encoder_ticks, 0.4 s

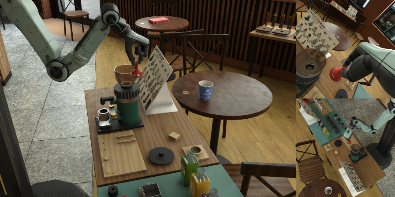R joints 23 20 121 24 -109 -25, 577 -110 1192, 0 0 -100, 96 28 0, 0, tips 20 43 148, 22 70 150, 8 53 76, -13 51 67. Torso joints 835. Base. Camera 327 -1311 1680, 21 85 -49, 97 -25 -1
2311,2273,3430,2323,803,1766,0,20,43,148,22,70,150,8,53,76,-13,51,67,835,0,0,2048

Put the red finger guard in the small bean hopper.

2147,2209,3565,2187,779,1923,0,22,59,143,24,54,144,8,53,76,-13,51,67,835,0,0,2048
